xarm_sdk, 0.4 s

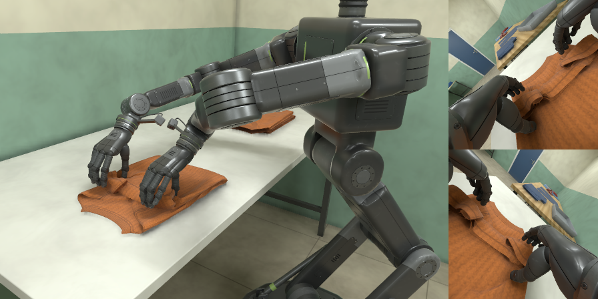R 595 -104 41, 10 15 -98, 56 81 17, 75, tips 15 2 125, 21 92 126, 3 91 125, -13 92 122, -27 90 109. L 470 17 38, 14 10 -99, -80 -57 -17, 75, tips 15 -2 124, 21 -91 125, 4 -91 125, -12 -92 122, -28 -94 107. Base. Camera 471 802 481, -19 -91 -37, -98 19 3
right.set_servo_cartesian([595.1, -104.4, 40.6, 169.9, -0.2, 145.2])
right.set_gripper_position(664)
right.move_thumb(14.9, 1.7, 124.5)
right.move_index(21.1, 91.7, 125.6)
right.move_middle(3.5, 91.5, 125.3)
right.move_ring(-13.0, 92.4, 122.0)
right.move_little(-27.2, 89.9, 108.9)
left.set_servo_cartesian([469.9, 17.3, 38.3, -170.1, 0.0, -54.7])
left.set_gripper_position(661)
left.move_thumb(14.9, -1.5, 124.3)
left.move_index(21.4, -91.1, 125.4)
left.move_middle(3.7, -91.2, 125.1)
left.move_ring(-12.3, -92.0, 121.8)
left.move_little(-27.9, -93.9, 107.5)
base.move(0.0, 0.0, 0.0)

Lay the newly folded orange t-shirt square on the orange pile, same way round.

right.set_servo_cartesian([614.6, -82.6, 39.5, 169.9, -0.1, 145.2])
right.set_gripper_position(662)
right.move_thumb(14.9, 1.8, 124.5)
right.move_index(21.1, 92.0, 125.6)
right.move_middle(3.5, 91.7, 125.3)
right.move_ring(-13.0, 92.6, 122.0)
right.move_little(-28.1, 93.6, 107.1)
left.set_servo_cartesian([491.4, 37.2, 38.8, -170.1, -0.1, -54.7])
left.set_gripper_position(658)
left.move_thumb(15.1, -2.2, 124.3)
left.move_index(21.4, -91.3, 125.4)
left.move_middle(3.7, -91.4, 125.1)
left.move_ring(-12.0, -92.3, 121.7)
left.move_little(-27.8, -93.9, 107.5)
base.move(-0.1, -0.2, 0.0)
